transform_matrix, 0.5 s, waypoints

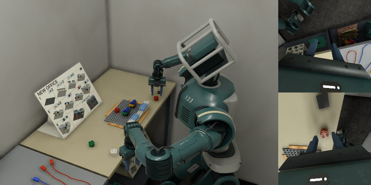R 213 -549 51, 0 -1 -100, -99 13 0, 46. L 366 162 107, 0 0 -100, 81 58 0, 46. Base. Camera 350 1147 1103, -1 -85 -52, -100 1 1
right matrix: -0.133 -0.991 -0.004 0.213 -0.991 0.133 -0.008 -0.549 0.008 0.003 -1.000 0.051; gripper: 0.046
left matrix: -0.582 0.813 0.004 0.366 0.813 0.582 0.000 0.162 -0.003 0.004 -1.000 0.107; gripper: 0.046
base: 0.000 0.000 0.000

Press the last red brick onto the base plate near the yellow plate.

right matrix: -0.133 -0.991 -0.005 0.213 -0.991 0.133 -0.008 -0.547 0.009 0.003 -1.000 0.027
left matrix: -0.582 0.813 0.004 0.366 0.813 0.582 0.000 0.161 -0.003 0.004 -1.000 0.107
